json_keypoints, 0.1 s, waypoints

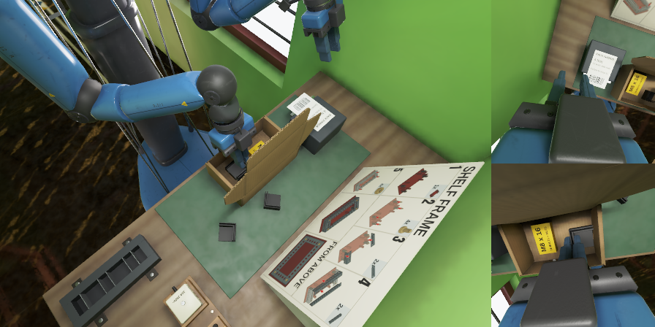R 423 4 108, 30 -1 -95, 0 -100 1, 6. L 394 338 218, 40 15 -91, 13 -99 -11, 30. Base. Camera 650 -206 730, -31 30 -90, 69 72 1
{"right": {"points": [387.0, 5.1, 221.9, 423.0, 17.2, 107.4, 423.0, -9.1, 107.6]}, "left": {"points": [346.6, 320.0, 327.0, 397.6, 313.4, 215.7, 390.8, 362.9, 221.0]}, "base": [0.0, 0.0, 0.000]}

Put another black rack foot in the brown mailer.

{"right": {"points": [401.8, 18.4, 202.2, 438.7, 28.8, 88.0, 439.0, 8.8, 88.1]}, "left": {"points": [346.6, 319.2, 326.5, 397.6, 312.6, 215.2, 390.8, 362.1, 220.5]}, "base": [0.7, -0.1, -0.001]}
